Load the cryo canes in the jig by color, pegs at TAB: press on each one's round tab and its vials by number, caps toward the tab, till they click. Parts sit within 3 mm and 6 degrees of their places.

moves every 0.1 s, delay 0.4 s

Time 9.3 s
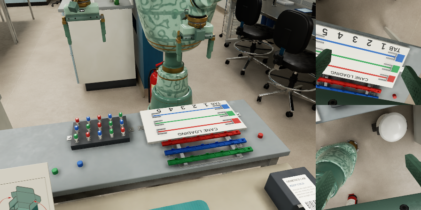C535 R438580468500600500403500477110e404488521 L535597468500600500597500522110e599527499

hold
B500498498
B501493491
B502485482
L498500500 B502477473
B502470465
B503464457
R499499501 B503459450
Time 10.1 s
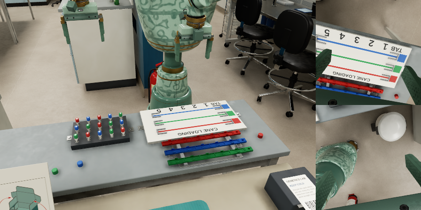C535 R433580470499600500402499479110e400488523 L531597467499600500598501520110e595527496

R500499501 B503455445
B503451440
B503449438
B503447436
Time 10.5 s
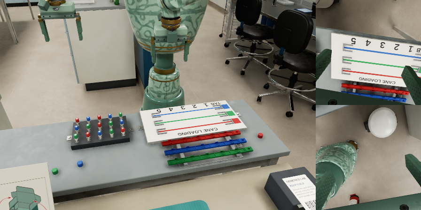C535 R407580477500600500400500491110e382488534 L504597463500600500600500508110e572527484

L500499501 B504447436
B504447437
B503450440
B503454444
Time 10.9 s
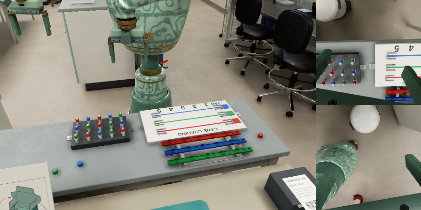C535 R372581494500600500400500509110e357488554 L464597463500600500600500490110e535527471

B503457448
B503463455
B502468462
B502476471
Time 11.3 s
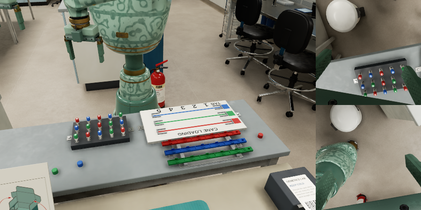C535 R340581517500600500404500527110e336488579 L425597469500600500596500472110e496527465

B502483479
B501491488
hold
hold
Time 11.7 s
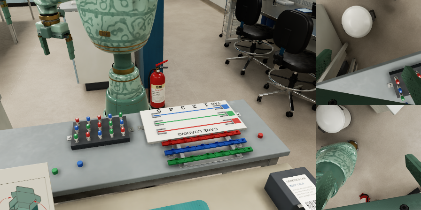C535 R321581535500600500407500537110e325488597 L401597478500600500592500462110e471527465

hold
hold
hold
hold
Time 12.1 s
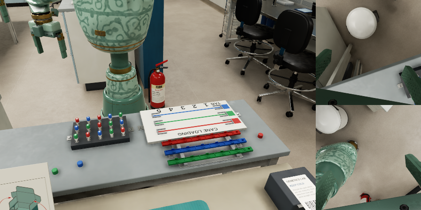C535 R319580538500600500408500539110e323488600 L397597479500600500592500460110e467527466

hold
hold
R500501500
R500503500e500504500 L500499500e500501499
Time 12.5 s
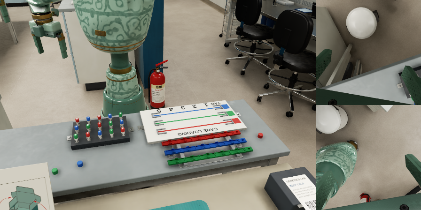C535 R319581538500600500408500539110e323488600 L397597479500600500592500460110e467527466

R500505500e500507501 Le500502499
R501507500e500509501 Le501503498
R501510500e499510500 Le501503498
R501513501e499513500 L500499501e500505498
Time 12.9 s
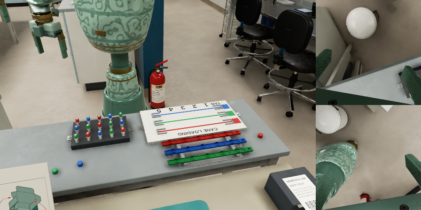C535 R319581538500600500408500539110e323488600 L397597479500600500592500460110e467527465

R500514501e500515500 Le500505497
R500516500e500517500 Le501506497
R500517499e500517499 Le501507497
R500518500e500519499 L501498500e501508497
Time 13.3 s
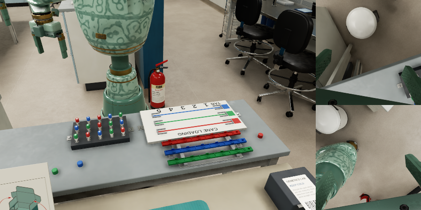C535 R319585538500600500408500539110e323493600 L397597479500600500592500460110e467529465

R500519500e500520500 Le501508497
R501521501e499521499 Le500508497
R501523500e498521498 Le500508497
R500522500e498520498 Le500507497
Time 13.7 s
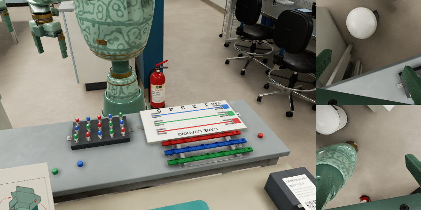C535 R319593538500600500408500539110e323500600 L397597479500600500591500460110e467532463

R500523501e498521498 L500500500e500508497
R500520500e499519498 Le500508497
R500518500e500518499 Le500507497
R501518500e500518499 Le500508497
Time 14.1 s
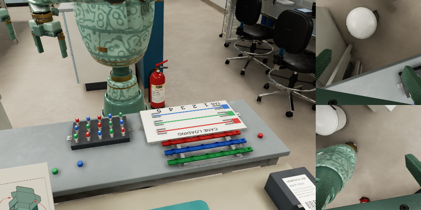C535 R319603538500600500408500539110e322509599 L397597479500600500591500460110e467535462

R501518500e500518499 Le500508497
R501518500e501517498 Le499508497
R500518501e501518499 Le499509497
R500517501e501517499 L500500500e499509497
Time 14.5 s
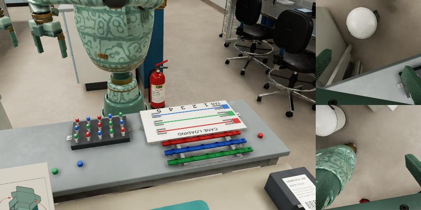C535 R319611538500600500408500540110e322517599 L397597479500600500591500460110e467539461

R500516501e502515499 Le499508498
R501514500e503515499 Le499508498
R501511500e502513500 Le499507498
R500509500e501509500 L500500500e499505498
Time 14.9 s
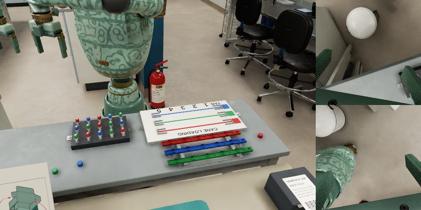C535 R319619538500600500408500540110e322524599 L397597479500600500591500460110e467542460

R500507501e500506499 Le500503499
R501505501e500505500 L501501501
hold
hold
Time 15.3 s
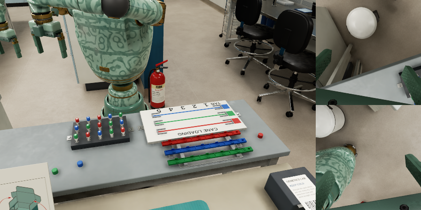C535 R319624538500600500408500540110e323529598 L397597479500600500591500460110e467545459

hold
hold
hold
L500501501501500500500
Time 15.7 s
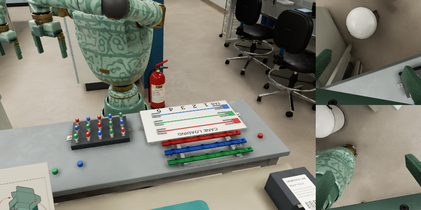C535 R319625538500600500408500540110e323531598 L397597479500600500591500460110e467546459

L499501504503499501500
L498501507505499502500e503504498
L498501510507498503500e502503497
L497500514510497504500e503503497
L495499518513496504500e504507496
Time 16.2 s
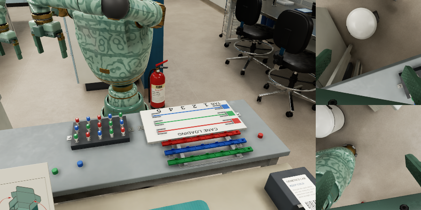C535 R319625538500600500408500540110e323531598 L397597480500600502592501460110e467546458

L494498520515495505500e506508495
L494496523518494506500e507510494
L493492526521492506500e509512493
L491487528524490506500e509514493
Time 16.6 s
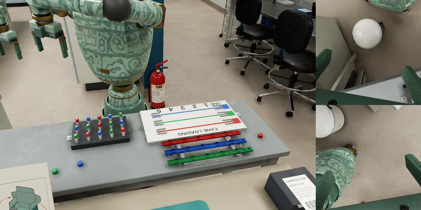C535 R319625538500600500408500540110e323531598 L395597486494599516593511465110e468548457

L489482528527489506500e510515493
L488476528530487506500e511515493
L487470524533484505500e514518492
L486463519535482504500e515520492
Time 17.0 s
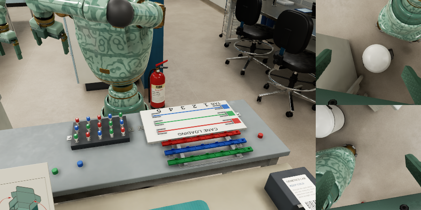C535 R319625538500600500408500540110e323531598 L392594496483589542595527481110e471553455

L485457513539480502500e515520493
L484452504541479500500e515520494
L484449492543478498500e517522494
L484448479547477496500e517523495
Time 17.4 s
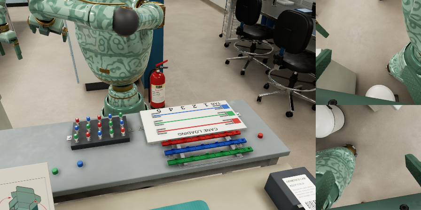C535 R319625538500600500408500540110e323531598 L387582506465561572593534517110e476559452

L484451466549477494500e518523496
L485456453551476491500e519524497
L488467441553477488500e520525498
L491480432554478487500e520525499
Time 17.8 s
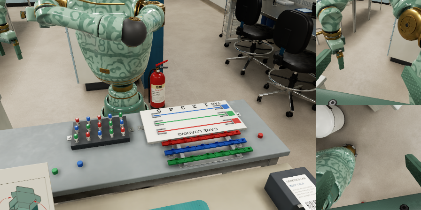C535 R319625538500600500408500540110e323531598 L380562504442514580581506558110e483567449

L495495425555479485500e521524500
L499510422557480483500
L504526425557481481500
L510542430557482480500
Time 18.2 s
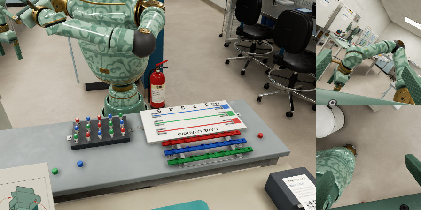C535 R319625538500600500408500540110e323531598 L374547481418475551555445563110e490576448

L515555439557484480500e522521505
L520565451556486479500e521522506
L526572464553487478500e521519507
L536576465546484476500e524515508
